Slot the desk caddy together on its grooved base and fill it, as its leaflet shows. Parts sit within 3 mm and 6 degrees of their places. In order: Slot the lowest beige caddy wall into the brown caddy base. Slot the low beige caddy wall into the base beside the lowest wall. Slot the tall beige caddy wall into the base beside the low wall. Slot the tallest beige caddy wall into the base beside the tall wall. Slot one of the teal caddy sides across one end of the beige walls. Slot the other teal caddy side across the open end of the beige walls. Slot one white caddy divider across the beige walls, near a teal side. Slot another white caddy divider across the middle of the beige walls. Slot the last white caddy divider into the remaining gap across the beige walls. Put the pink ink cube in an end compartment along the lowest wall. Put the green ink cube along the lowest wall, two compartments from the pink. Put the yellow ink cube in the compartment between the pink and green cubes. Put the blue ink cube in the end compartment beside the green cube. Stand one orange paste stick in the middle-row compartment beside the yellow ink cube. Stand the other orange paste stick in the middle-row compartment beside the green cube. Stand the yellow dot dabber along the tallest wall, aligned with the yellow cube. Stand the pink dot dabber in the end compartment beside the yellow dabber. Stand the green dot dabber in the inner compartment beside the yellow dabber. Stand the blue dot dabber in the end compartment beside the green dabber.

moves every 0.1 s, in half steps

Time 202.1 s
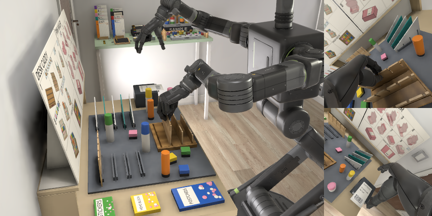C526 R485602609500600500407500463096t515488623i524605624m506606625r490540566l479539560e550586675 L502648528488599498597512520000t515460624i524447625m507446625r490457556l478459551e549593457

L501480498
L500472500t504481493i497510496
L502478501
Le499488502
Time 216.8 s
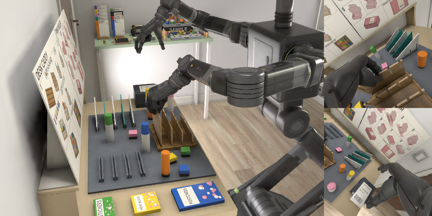C526 R485602608500600500407500463096t515488623i524605624m506606625r490540566l479539560e551585675 L492640526489598515599509511000t515460624i522445625m507447625r490457556l478459551e554585449

L503506499
L503508499
L501508498
L501508498502500501500
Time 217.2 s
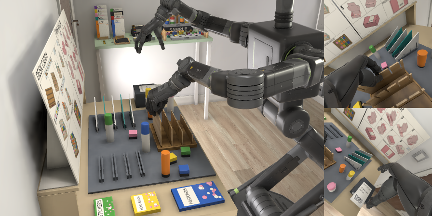C526 R485602608500600500407500463096t515488623i524605624m506606625r490540566l479539560e551585675 L492641526489598515599509511000t515460624i522446625m507447625r490457556l478459551e554587449

L503506499504500502500
L504506495505500502500
L504504495505500502500
L503506493
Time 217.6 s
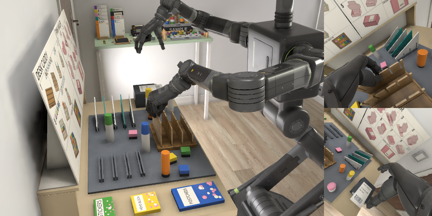C526 R485602608500600500407500463096t515488623i524605624m506606625r490540566l479539560e551585675 L492643526488598518599510511000t515460624i522445625m507447625r490457556l478459551e555589448

L502504496502500501500
L502504496
hold
Li499508497
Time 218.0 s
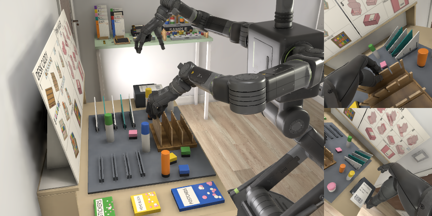C526 R485602608500600500407500463096t515488623i524605624m506606625r490540566l479539560e551585675 L492644526488598518599510511000t515460624i522445625m507447625r490457556l478459551e556589448

L503498499
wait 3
L501498498t501487495i499506497m499506497
Lt500496499i500502499m500502499
Lt500501500i500499500m500499500
Lt500501500i500499500m500499500
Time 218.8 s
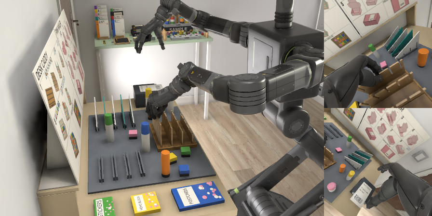C526 R485602609500600500407500463096t515488623i524605624m506606625r490540566l479539560e551585675 L492644526488598518599510511002t515462625i523444625m507446626r490457556l478459551e556589448

Lt500501500i500498500m500498500
Lt500502500i500498500m500498500
Lt500503500i500497500m500497500
Li500499500m500496500r500501502l500500501
L503498499r500502503l500501503
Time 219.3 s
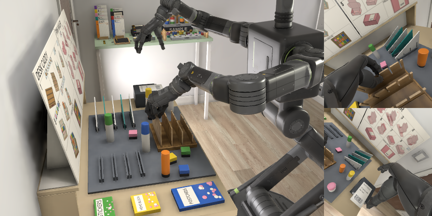C526 R485602608500600500407500463096t515488623i524605624m506606625r490540566l479539560e551585675 L492644526488598518599510511008t515464625i523441625m507442626r490457556l478459551e556590448

Lm499499500r500502507
Lr500500504l501502505
Lr500500502l501500503
Lr500500502l500500503
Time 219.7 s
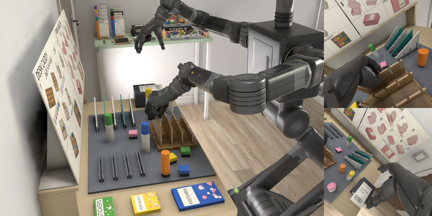C526 R485602608500600500407500463096t515488623i524605624m506606625r490540566l479539560e551585675 L492644526488598518599510511009t515465625i523441625m506441626r490458562l478460556e556590448

Ll500500502
Lr500500502
Lr500500502l501500501
Ll501500501
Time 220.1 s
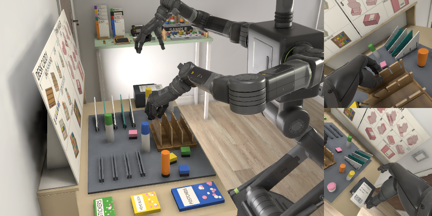C526 R485602608500600500407500463096t515488623i524605624m506606625r490540566l479539560e551585675 L492644526488598518599510511009t515465625i523441625m506441626r490459564l478460558e556590448

R502500496t500503501i500494501m500497500 L503496499t500503500i500497500m500498500r500501501
R497506488502500501500t500509501i500488501m500491500 L503484499r500501501
R489518475505502502500t500512501i500486500m500488500 L503472499
R478534455509504504500t500512500i500489500m500488500 L502470495
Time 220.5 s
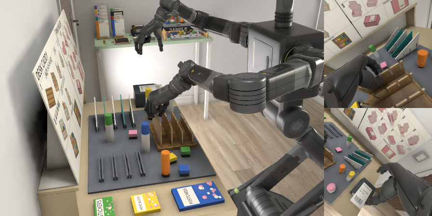C526 R484604607500600501407500464084t515497624i524593625m506598625r490540566l479539560e549586674 L492642526488598518599510511014t515467625i523439625m506439626r490460566l479461559e556588447

R468548440514504508500t500511500i500488500m500488500 L506474487
R462558428517506510500t500513500i500487500m500488500 L511478474
R458560422521508512500t500514500i500488500m501488500e433508433 L519478458498500499500e529480469
R459564421523508512500t500512500i500488500m501488500 L528472436497502497500e547474453
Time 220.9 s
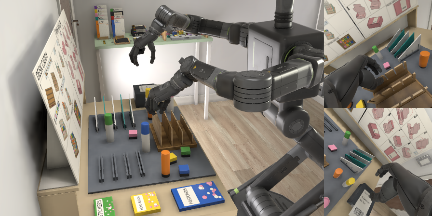C526 R476615594495599512405499468052t515512624i524577625m506582625r490540566l479539560e537588664 L494638522488598518599510511014t515468625i523439625m506439626r490460566l479461559e559586444

R459564421525508513500t500510500i500488500m500488500 L536466418495504496500e563474442
R460564421523508512500t500509500i500488500m500488500 L541464407495506498500e579478434
R459564421523508512500t500510500i500494500m500488500 L543466403493506497500
R456562422523508512500t500510500i500496500m500495500 L542460400492506494500
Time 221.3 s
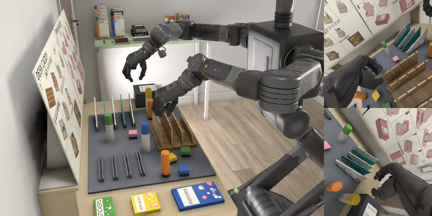C526 R467628579488595529404497472025t515525625i524563626m507566626r490540566l479539560e525591646 L501631504490598514599509507014t515468625i523438625m506439626r490460566l479461559e573581432

R459566425521508512500t500504500m500495500 L543462403492508494500
R461560430517506510500t500504500 L544462401492508494500
R467550442514504508500t500503499i499497499m500497499l500500499 L543464403492508494500
R476538456508502506500t500508498i499495499m500495498r500501498l500500498 L542462405492508494500
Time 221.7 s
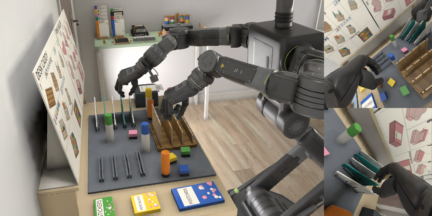C526 R458640566485590542403494476015t515531624i524561625m507562625r490540566l479539560e518596626 L509624484495599509600505502014t515468625i523438625m506439626r490460566l479461559e591580422

R482528470t500501500i500501500m499500500r500501500l500501500 L543462403491508496500
R488520482i500502501m500501501l500500501 L542462405491508496500
R490518487499500502500r500500501 L542462405491506496500
R494520493 L540464410492506494500
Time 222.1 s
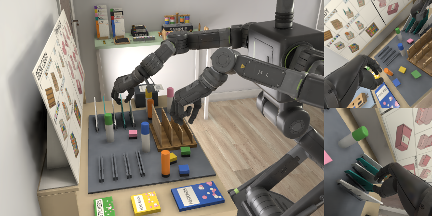C526 R455645561484589543403493477013t515533624i523561626m506561625r490541566l479539560e517598619 L517617464498600504600503497014t515468625i523438625m506439626r490460566l479461559e607581418

R498518499 L536468419493504495500
R501512503 L527476440495504498500
L519482462
L510490483
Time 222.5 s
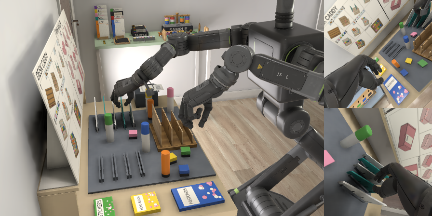C526 R455648560483589543403493477014t515533624i523561626m506561625r490540566l478539560e517600619 L522613451499600500600501494014t515468625i523438625m506439626r490460566l479461559e616583417

L504494495
hold
hold
hold
hold
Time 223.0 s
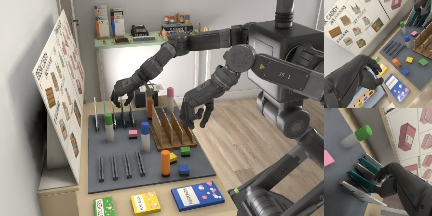C526 R455648560483589543403493477014t515533624i523561626m506561625r490540566l478539560e517600619 L523612450500600500600500494014t515468625i523438625m506439626r490460566l479461559e617583417

R502496505e497492501 L502498505
Re497490501 L501498507e497492501
hold
R501498503
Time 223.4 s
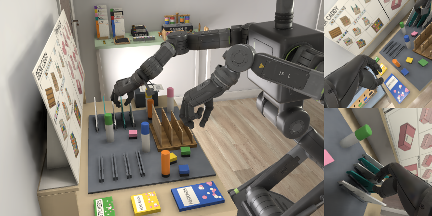C526 R455648561483589543403493476014t515533624i523561626m506561625r490540566l478539560e517599619 L522612450499600500600501494014t515468625i523438625m506439626r490460566l479461559e617582417

hold
hold
R501510503
R499522502
R501532503
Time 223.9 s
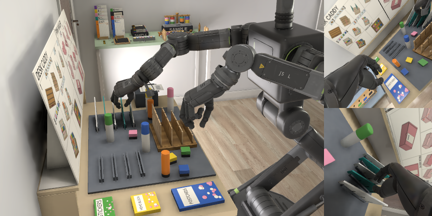C526 R455650561483589543403493477014t515533624i523561626m506561625r490540566l478539560e517600619 L523612450499600500600501494014t515468625i523438625m506439626r490460566l479461559e617582417

R502530501t500503500i500496500m500497500
R502520501t500505500i500494500m500495500
R502510501t500505500i500493500m500494500
Rt500505500i500493500m500494500
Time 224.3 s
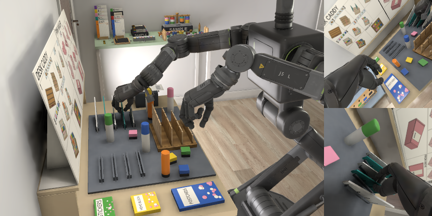C526 R454655561483589543403493477005t515537624i523556626m507556626r490540566l478539560e518602618 L522612450500600500600500494014t515468625i523438625m506439626r490460566l479461559e617582417

Rt500504500i500494499m500494500
Rt500502499i500496498m500498499
Rt501509496i499494497m499497497r500500498l500500498
Rt502516494i498492497m499495496r500500497l501500497
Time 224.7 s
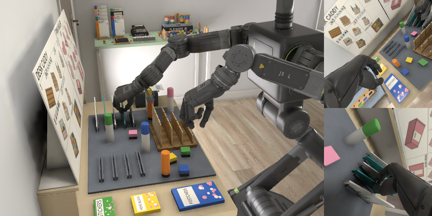C526 R455655560483589543403493477001t515537624i524553626m506553625r490540566l478539559e518603618 L523612450500600500600500494014t515468625i523438625m506439626r490460566l479461559e617582417

Rt502518493m499494496r500500497
Ri497491497r500500497l501501497
Ri497491496r500500497
Rt502516494i497490496m500493497r500500497l501500498
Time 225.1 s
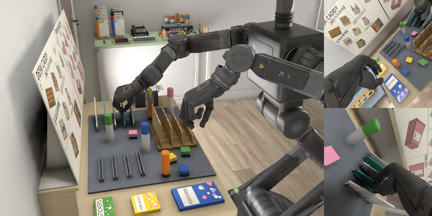C526 R455655560483589543403493477000t515539624i524553626m506553624r490540562l479540556e518603618 L523612450500600500600500494014t515468625i523438625m506439626r490460566l479461559e617582417

Rr500500497l500500498
hold
Rr500501497l500500498
R501494503
R501486503m499494497l500501498
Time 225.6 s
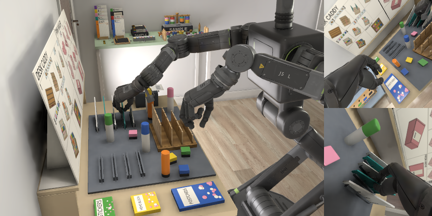C526 R454655561483589543403493477000t515539624i523553626m506553625r490541557l479540552e518602618 L522612450500600500600500494014t515468625i523438625m506439626r490460566l479461559e617582417

R501472503
R502454501500496500500r499501499
R502436501500490500500
R503430503500484500500
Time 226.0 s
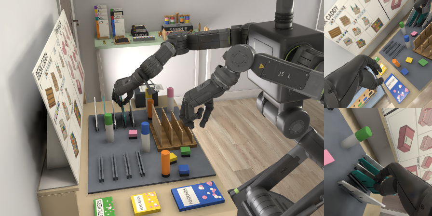C526 R454645560481589542404493472000t515539624i523553626m506553625r490542557l478541551e517599620 L522612450500600500600500494014t515468625i523438625m506439626r490460566l479461559e617582417

R502436505500480500500r500502499l500501499e501464527
R503448503500480500500
R504458502500484500500
R510460498498482499500
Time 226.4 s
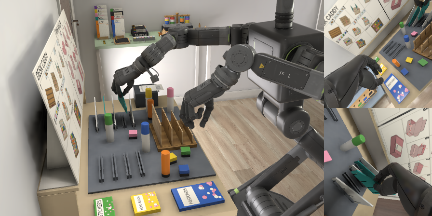C526 R455636560476589540408493461000t515539624i523553626m506553625r490543556l478542550e518593625 L523612450500600500600500494014t515468625i523438625m506439626r490460566l479461559e617582417

R517448490498474499500
R529442480500464500500
R542450470500460500500
R549464463500458500500
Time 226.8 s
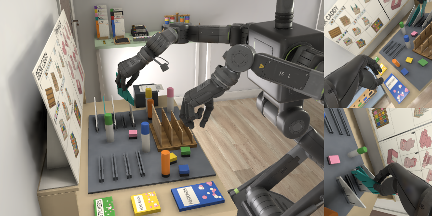C526 R460626555467589533421493440000t515539624i523553626m506553625r490544556l478542550e519589629 L523612450500600500600500494014t515468625i523438625m506439626r490460566l479461559e617582417

R553478460498460499500
R553488460501460498500e503492512
R555494459501458498500e502494510
R553496460500458500500e502496510
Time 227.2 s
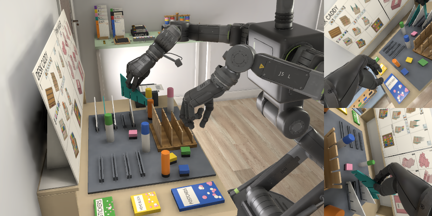C526 R470624546460589523441494420000t515539624i523553626m506553625r490544556l478542550e519588632 L522613450500600500600500494014t515468625i523438625m506439626r490460566l479461559e617582417

R553498460498460499500
R552496462498460499500
R553498460498458499500
R553498460500458500500
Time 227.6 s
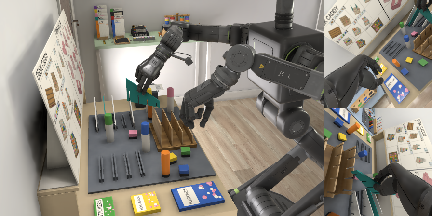C526 R480624537455589510465493406000t515539624i523553626m506553625r490544556l478542550e520589633 L523612450500600500600501494014t515468625i523438625m506439626r490460566l479461559e617582417

R553498458500460500500
R556496457500460500500
R557498455498458499500
R560498454498458499500
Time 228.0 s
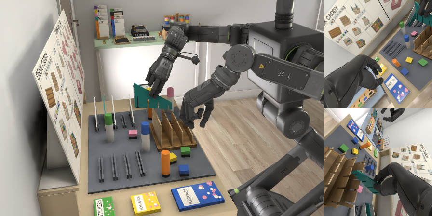C526 R491624527454589497493493400000t515539624i523553626m506553625r490544556l478542550e519589631 L523612450500600500600500494014t515468625i523438625m506439626r490460566l479461559e617582417

R564498449498458499500
R565496448500460500500e493494466
R565496446500464500500
R558496453500472500500
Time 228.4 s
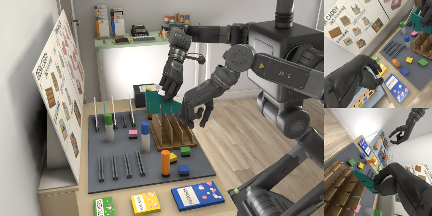C526 R503623516456589486519493402000t515539624i523553626m506553625r490544556l478542550e518589625 L523612450500600500600500494014t515468625i523438625m506439626r490460566l479461559e617582417

R547500464501484498500
R533500475
R527500479
R522502484
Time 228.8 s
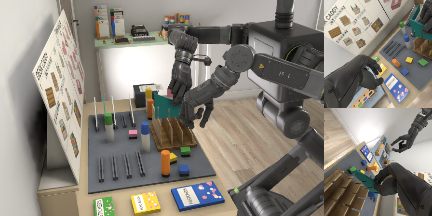C526 R510624510457589484523494403000t515539624i523553626m506553625r490544556l478542550e517589619 L522612450500600500600500494014t515468625i523438625m506439626r490460566l479461559e617582417

R515508491
R508508497
hold
R501498503
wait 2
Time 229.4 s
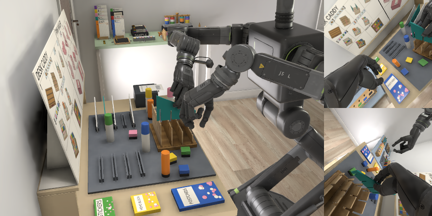C526 R511625509457589484523494403000t515539624i523553626m506553625r490544556l478542550e516590617 L522612450500600500600500494014t515468625i523438625m506439626r490460566l479461559e617582417

R502502501498500499500
R500504500497500497500
R500506500
R499504502
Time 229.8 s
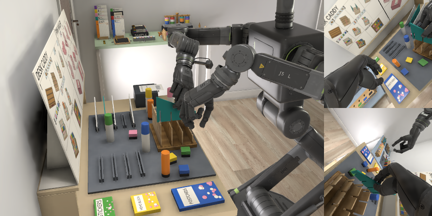C526 R511626509459590483523492403000t515539624i523553626m506553625r490544556l478542550e516591617 L522612450500600500600500494014t515468625i523438625m506439626r490460566l479461559e617582417

R501510503
R501514503
R503520503
R501524503
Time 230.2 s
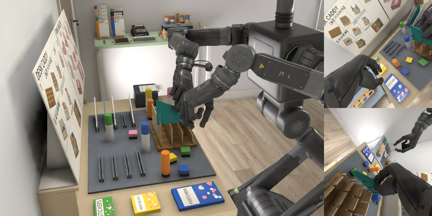C526 R511629509459590483523492403000t515539624i523553626m506553625r490544556l478542550e517593617 L523612450500600500600500494014t515468625i523438625m506439626r490460566l479461559e617582417

R501528503t501516494i498490496m500495498
R502530501
R502528501
R504526502
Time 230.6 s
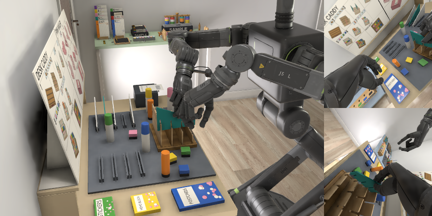C526 R511635509459590483523492403000t514539624i523552626m506554625r490544556l478542550e517597618 L522612450500600500600500494014t515468625i523438625m506439626r490460566l479461559e617582417

R501522503e500508500
R501518503
R501514503
R502512501
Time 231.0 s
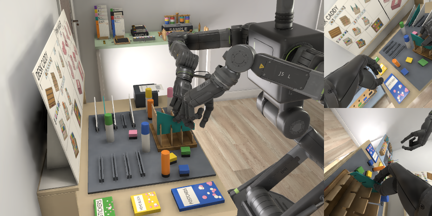C526 R511639509459589483523492403000t514539624i523552626m506554625r490544556l478542550e517598618 L523612450500600500600500494014t515468625i523438625m506439626r490460566l479461559e617582417

R501508503
hold
Rt503516494m499494497
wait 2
R498500504498500499500
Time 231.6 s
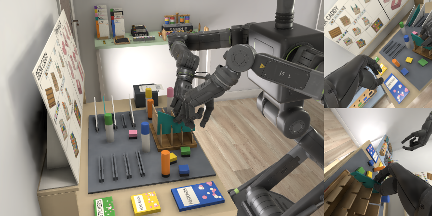C526 R511640509459589483523492403000t514539624i523552626m506554625r490544556l478542550e517599618 L523612450499600500600501494014t515468625i523438625m506439626r490460566l479461559e617582417

R498496504495502498500
R498494504493502495500
R498492504493502495500
R500492504493502495500
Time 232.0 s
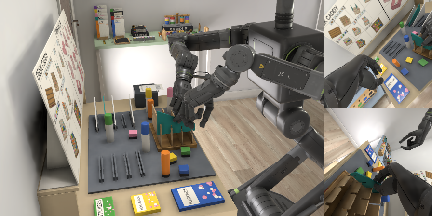C526 R511639509461590480522488403000t514539624i523552626m506554625r490544556l478542550e517600619 L522612450500600500600500494014t515468625i523438625m506439626r490460566l479461559e617582417

R501492503495502496500
R501494503496502498500
hold
hold
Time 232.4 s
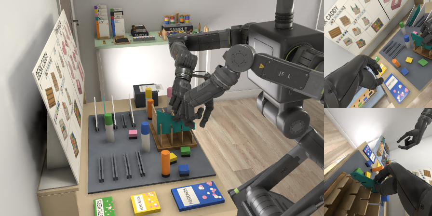C526 R511639509462590478520485403000t514539624i523552626m506554625r490544556l478542550e518601620 L522612450500600500600500494014t515468625i523438625m506439626r490460566l479461559e617582417

R501500503499502502500
R503504503497504503500
R503510503497504503500t504516494m500493496
R502512501
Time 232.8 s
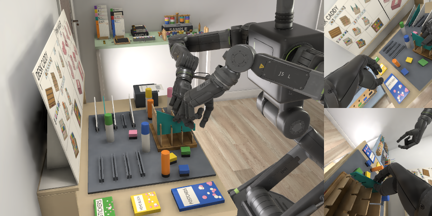C526 R511640509460589478518484403000t514539624i523552626m506554625r490544556l478542550e518603621 L523612450500600500600500494014t515468625i523438625m506439626r490460566l479461559e617582417

R502508501
hold
hold
hold
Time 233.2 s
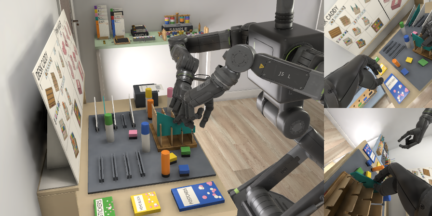C526 R511641509460589478518484403000t515539624i523552626m506554625r490544556l478542550e518603621 L523612450500600500600500494014t515468625i523438625m506439626r490460566l479461559e617582417

R501500503
R501506503503498499500
R501512503
R502514501
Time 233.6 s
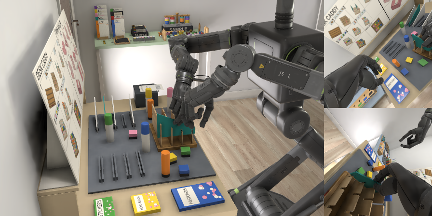C526 R511643509461589478519485403000t515539624i523552626m506554625r490544556l478542550e518604620 L523612450500600500600500494014t515468625i523438625m506439626r490460566l479461559e617582417

R501518503
R501518503
R501518503
R501518503
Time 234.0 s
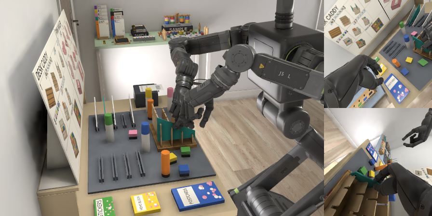C526 R511647509461589478519485403000t515539624i523552626m506554625r490544556l478542550e519606620 L523612450500600500600500494014t515468625i523438625m506439626r490460566l479461559e617582417

R501518503
R501518503
R501516503
R502514501
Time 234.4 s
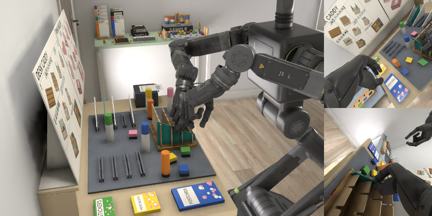C526 R511651509461589478519485403000t515539624i523552626m506554625r490544556l478542550e519609620 L523612450500600500600500494014t515468625i523438625m506439626r490460566l479461559e617582417

hold
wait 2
R501498503t502508498i499495498m500496499
R501496503t501500500i500499500m500499500
Rt500499500i500501500m500501500
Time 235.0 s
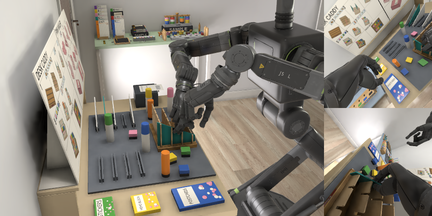C526 R511651509461589478519485403001t515538624i524553626m506554626r490544556l478542550e519609620 L523612450500600500600500494014t515468625i523438625m506439626r490460566l479461559e617582417

Rt500499500i500502500m500502500
Rt500499500i500503500m500502500
Rt500498500m500503500
Rt500495500i500507500m500505500r500498503l500499503
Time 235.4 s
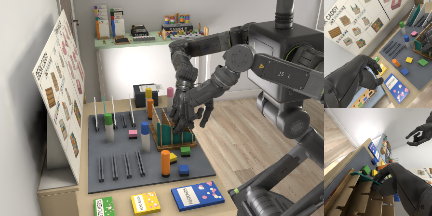C526 R511651509461589478519485403006t514536624i524556626m506558626r490543556l478542551e519609620 L523612450500600500600500494014t515468625i523438625m506439626r490460566l479461559e617582417

R501496503r500499503
R501486503t501498500r500498506l501498506
R501472503r500499504l501499503
R502458501500502500500
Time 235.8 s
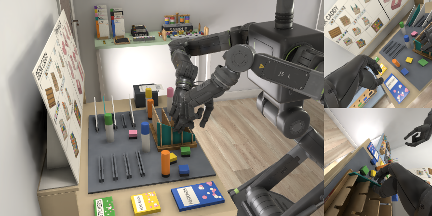C526 R511648509461589478519485403014t515533624i524562626m506561626r490541562l478540556e519608620 L522612450500600500600500494014t515468625i523438625m506439626r490460566l479461559e617582417

R502450501500504500500r500500502l500500502
R504452502500506500500r500500502e493470495
R501460503500508500500r500500502
R493464506500512500500r500500502l501500502
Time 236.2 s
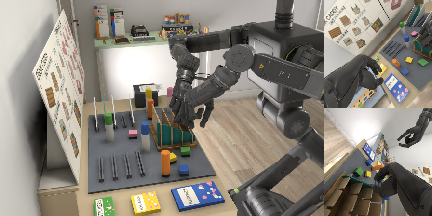C526 R511640509460590480514485402014t515533624i524562626m506561626r490541564l478540558e518603620 L523612450499600500600501494014t515468625i523438625m506439626r490460566l479461559e617582417

R484464512500514500500
R460468526502522501500
R438476542502532501500r500499501
R424484549502538501500
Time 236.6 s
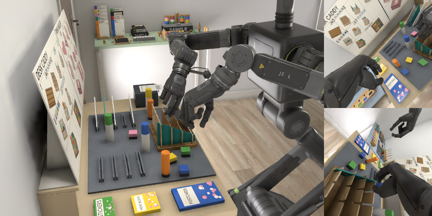C526 R502634515457590488497486401014t515533624i524562626m506561626r490541566l479539559e518600622 L523612450500600500600500494014t515468625i523438625m506439626r490460566l479461559e617582417

R421490550503540499500
R424496548503540499500
R427496547502542501500
R430498544502542501500e499492502
